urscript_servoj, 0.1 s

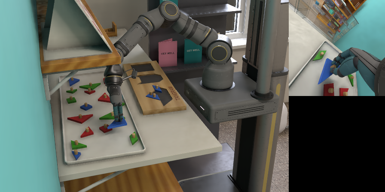R joints 27 52 55 84 -8 43 -63, 535 186 74, 1 1 -100, 23 97 1, 7, tips 13 28 104, 20 47 105, 6 48 105. Torso joints 510. Base. Camera 749 1346 736, -23 -87 -44, -96 27 -3
servoj([0.4716, 0.9000, 0.9610, 1.4735, -0.1465, 0.7532, -1.0954])
rq_move(233)
set_thumb([0.013, 0.028, 0.104])
set_index([0.020, 0.047, 0.105])
set_middle([0.006, 0.048, 0.105])
set_torso([0.510])
set_base([0.000, 0.000, 0.0000])

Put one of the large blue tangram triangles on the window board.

servoj([0.8324, 0.8053, 1.1454, 1.7984, -0.1035, 0.8401, -1.3751])
rq_move(241)
set_thumb([0.013, 0.029, 0.104])
set_middle([0.005, 0.047, 0.105])
set_base([0.000, 0.000, 0.0001])
